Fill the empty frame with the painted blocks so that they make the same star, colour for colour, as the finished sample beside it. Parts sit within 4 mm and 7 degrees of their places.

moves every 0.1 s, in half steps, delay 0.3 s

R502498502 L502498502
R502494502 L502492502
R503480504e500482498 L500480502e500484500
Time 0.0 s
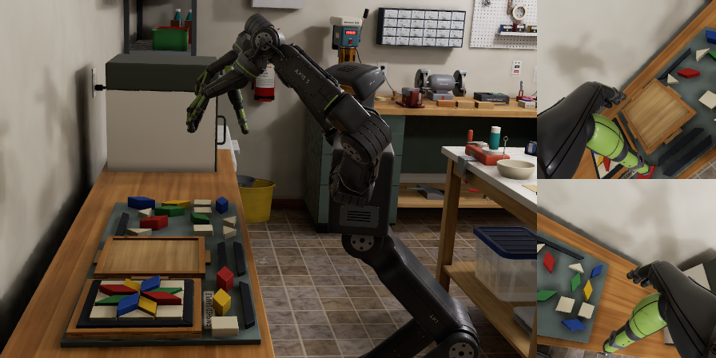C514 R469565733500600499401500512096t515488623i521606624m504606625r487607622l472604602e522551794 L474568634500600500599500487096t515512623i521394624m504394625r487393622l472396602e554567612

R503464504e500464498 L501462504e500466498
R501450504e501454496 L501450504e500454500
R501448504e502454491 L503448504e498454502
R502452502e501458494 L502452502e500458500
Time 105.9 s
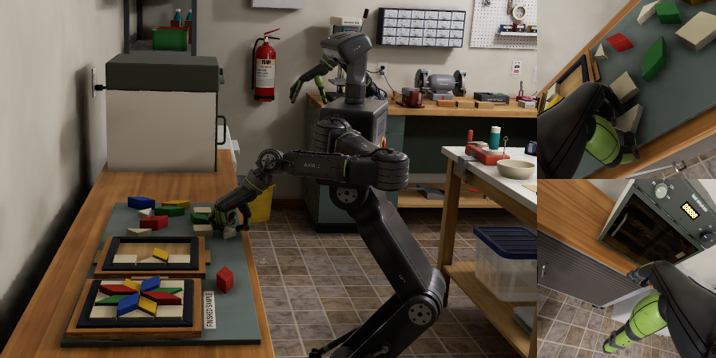C514 R543586877500600500400500507096t515488623i521606624m504606625r487607622l472604602e609589912 L480646677500600500600500508017t517475606i517431608m506457568r490460561l479460555e577596659

L447456462e450496484
L421470443e432500479
L404484430e418500480
L398494423500500500500e407496485
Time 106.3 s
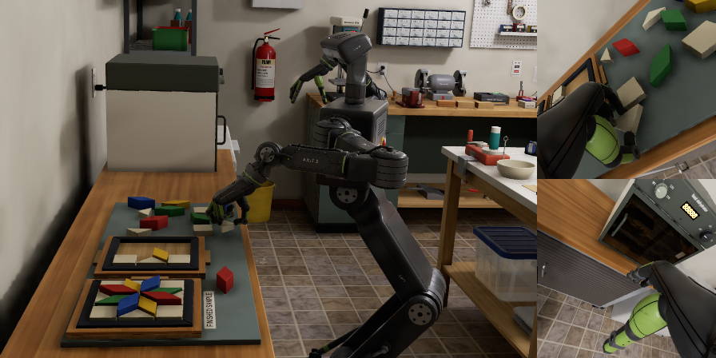C514 R543586877500600500400500507096t515488623i521606624m504606625r487607622l472604602e609589912 L477640675500600500600500508017t517475606i517431608m506457566r490459560l478460554e575595658

L398498421e408496490
L398500423e405500497
L399500425
L401500426500498502500
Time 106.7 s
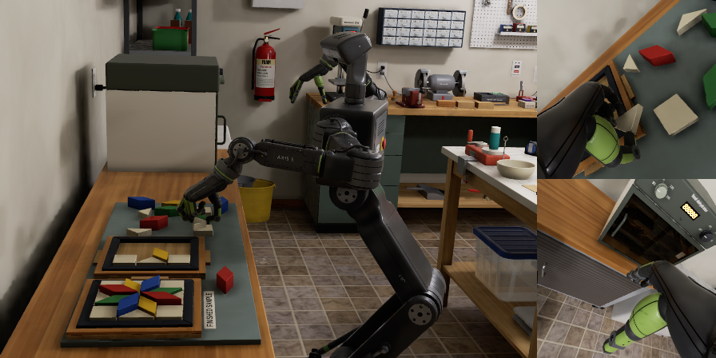C514 R543586877500600500400500507096t515488623i521606624m504606625r487607622l472604602e609590912 L459636661501600501600499508017t517475606i517431608m506457566r490459560l478460554e557594654

L405500426502498502500
L417502435502500502500
L432504449504500501500
L449506460504500501500
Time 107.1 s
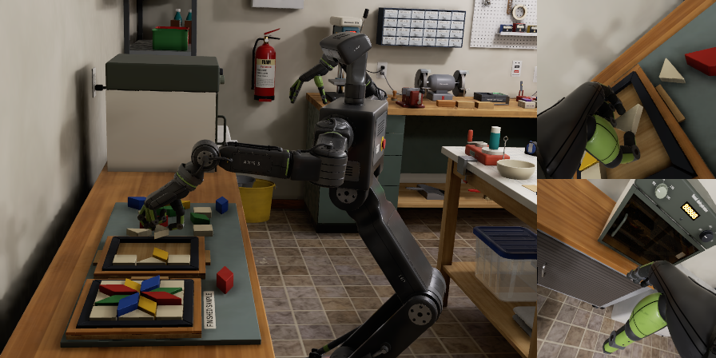C514 R543586877500600500400500507096t515488623i521606624m504606625r487607622l472604602e609590912 L437636644500600502600499508017t517475606i517431608m506457566r490459560l478460554e535594654

L465508470504500501500
L480506484
L493500493500498502500
hold
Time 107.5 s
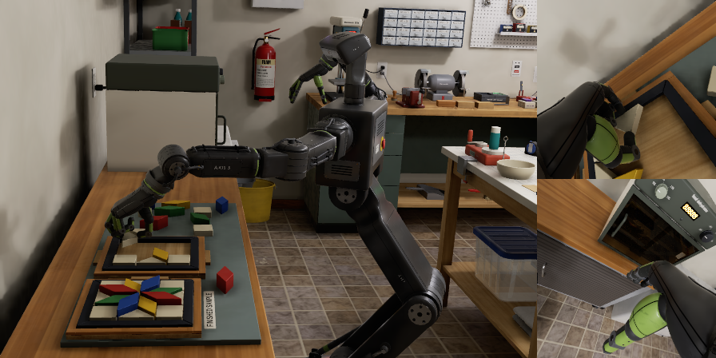C514 R543586877500600500400500507096t515488623i521606624m504606625r487607622l472604602e609590912 L422637632500600506600499508017t517475606i517431608m506457566r490459560l478460554e514592661

hold
L502498502
L502498502493500497500
L504500499487502495500
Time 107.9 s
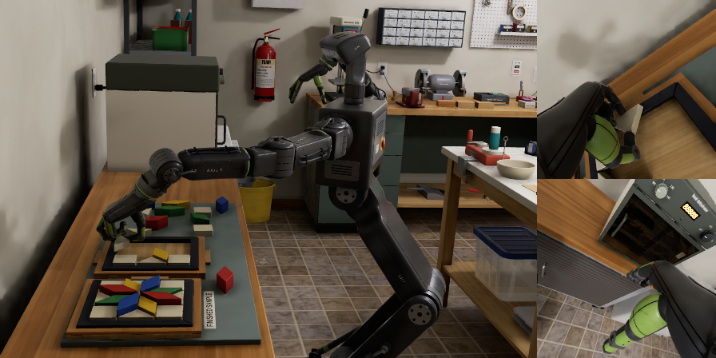C514 R543586877500600500400500507096t515488623i521606624m504606625r487607622l472604602e609590912 L419638630499600508600500508017t517475606i517431608m506457566r490459560l478460554e508592664

L504500499487502497500
hold
L502500502498500498500
L502506502
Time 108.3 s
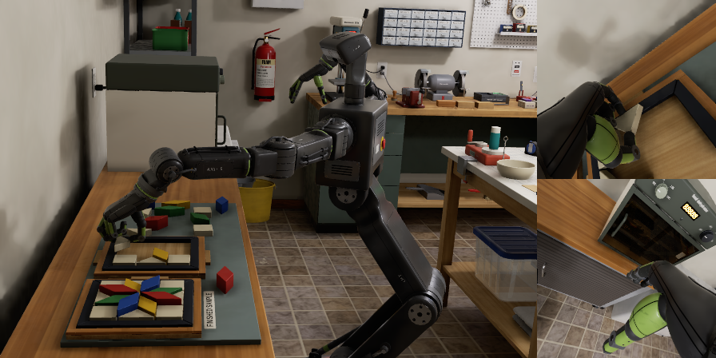C514 R543586877500600500400500507096t515488623i521606624m504606625r487607622l472604602e609590912 L420638629501600503600498508017t517475606i517431608m506457566r490459560l478460554e509592664

L501510504
L500510502
L500510502
L500510502
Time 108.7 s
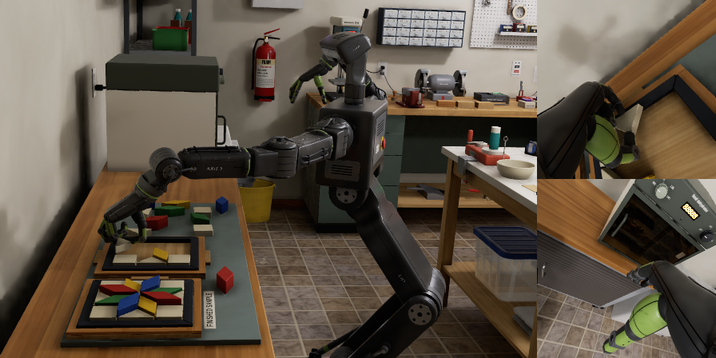C514 R543586877500600500400500507096t515488623i521606624m504606625r487607622l472604602e609589912 L420639629503600500600497508017t517475606i517431608m506457566r490459560l478460554e509592663

L500508502
L500506502
hold
L500500502
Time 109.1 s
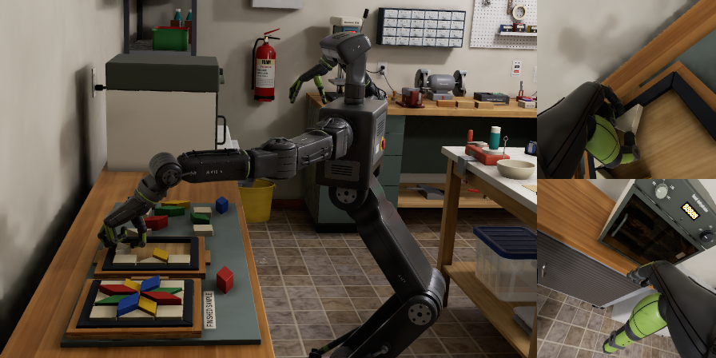C514 R543586877500600500400500507096t515488623i521606624m504606625r487607622l472604602e609589912 L420642629503600500600497508017t517475606i517431608m506457566r490459560l478460554e509593663

L500500502
hold
hold
Lt500499500i500502500
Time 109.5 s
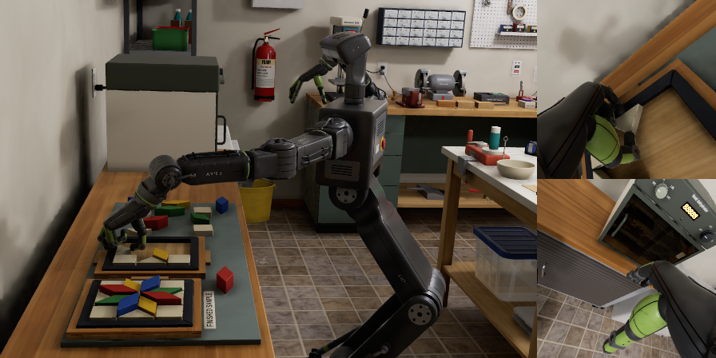C514 R543586877500600500400500507096t515488623i521606624m504606625r487607622l472604602e609590912 L420644629503600500600497508017t517475606i517431608m506457566r490459560l478460554e509593664

Lt501500500i500501500
Lt500502500i500498500
Lt500503501i500497500
Lt500503500
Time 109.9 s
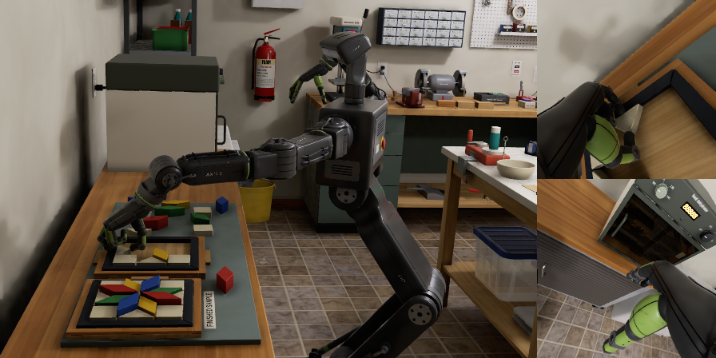C514 R543586877500600500400500507096t515488623i521606624m504606625r487607622l472604602e609590912 L420644629503600500600497508017t517475606i517431608m506457566r490459560l478459554e509593664

hold
L500494502t499500499
L500486502
L502478512m500500502r500500501l500500501
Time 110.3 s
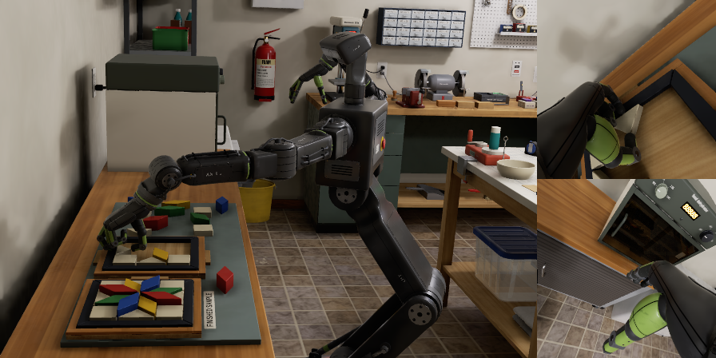C514 R543586877500600500400500507096t515488623i521606624m504606625r487607622l472604602e609590912 L420644629503600500600497508020t517478607i517429607m506457566r490459560l478460554e509593664

L506474527500496502500m500500505r500501503l500500502
L510478549500488502500m500500506r500502503
L517484574498478500500t501500501m500500505r500501503l500500502
L519490594498468500500r500500502
